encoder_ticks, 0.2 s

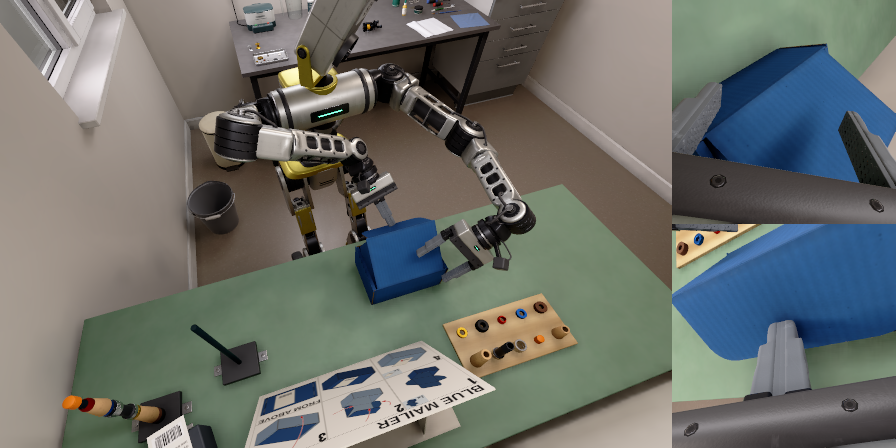R joints 121 12 -116 122 -123 61 136, 432 35 159, 67 23 -70, -4 -93 -35, 0. L joints 81 21 -70 43 -60 85 -17, 587 75 148, -11 -75 -65, -55 -50 67, 96. Torso joints 408. Base. Camera 833 -267 828, -55 20 -81, 39 92 -3
3427,2181,724,3433,643,2743,3592,0,2969,2285,1256,2536,1364,3010,1856,96,408,0,0,2048

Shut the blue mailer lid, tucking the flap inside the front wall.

3426,2181,724,3431,644,2742,3590,0,2949,2276,1239,2593,1344,2964,1901,96,408,0,0,2048
